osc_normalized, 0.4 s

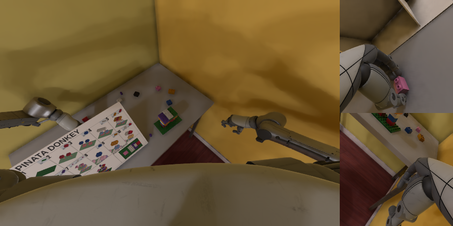R 376 -382 21, 0 0 -100, 65 76 0, 25, tips 15 22 123, 17 80 124, 7 47 80, -11 43 71. L 430 490 21, 17 -14 -98, 64 77 0, 38, tips 14 -23 134, 26 -78 135, 7 -78 135, -11 -43 71. Base. Camera 120 -4 712, 50 -4 -87, -7 -100 0

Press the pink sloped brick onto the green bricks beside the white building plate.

[0.000, 0.000, 0.000, 0.000, 0.000, 0.000, 0.51, 0.000, 0.000, 0.000, 0.000, 0.000, 0.000, 0.000, 0.000, 0.000, 0.000, 0.000, 0.000, 0.000, 0.000, 0.000, 0.000, 0.000, 0.000, 0.77, 0.013, -0.137, -0.042, -0.012, 0.065, -0.017, -0.006, 0.063, -0.023, 0.000, 0.000, -0.019, 0.000, 0.000, 0.000]
